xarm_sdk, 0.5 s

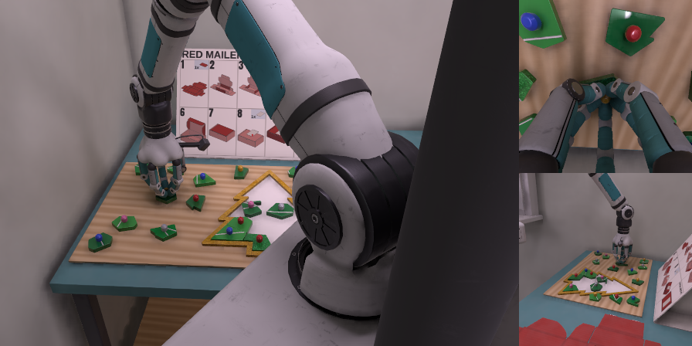R 614 -184 818, 0 0 -100, 25 97 0, 10, tips 0 -13 147, 12 -4 148, 8 11 147, -8 11 147, -12 -4 148. Base. Camera -73 354 1412, 51 -67 -55, -80 -60 0
arm.set_servo_cartesian([614.1, -183.8, 817.6, -179.9, 0.0, 165.5])
arm.set_gripper_position(53)
arm.move_thumb(0.0, -12.6, 146.6)
arm.move_index(11.7, -3.9, 147.6)
arm.move_middle(7.5, 10.6, 147.0)
arm.move_ring(-8.1, 10.6, 147.0)
arm.move_little(-12.0, -4.1, 147.5)
base.move(0.0, 0.0, 0.0)

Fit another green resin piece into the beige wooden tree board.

arm.set_servo_cartesian([592.3, -186.7, 862.5, -180.0, -0.3, 152.2])
arm.set_gripper_position(0)
arm.move_thumb(0.0, -8.7, 144.5)
arm.move_index(4.4, -1.8, 143.6)
arm.move_middle(3.2, 5.1, 143.2)
arm.move_ring(-4.2, 5.2, 143.9)
arm.move_little(-4.5, -1.9, 143.4)
base.move(0.0, -0.1, 0.0)
